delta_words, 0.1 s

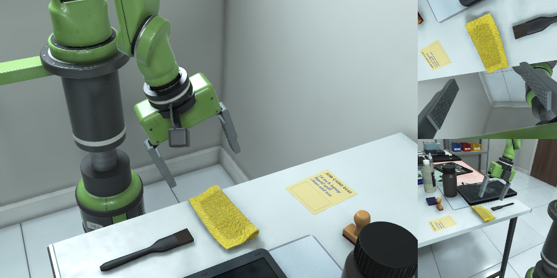R -8 458 555, 30 95 12, -88 32 -35, 104. Camera 572, 0 60 80, 100 -1 0

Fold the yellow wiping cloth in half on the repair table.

R right 1 up 5 away 7 tipnear 1 tipleft 2
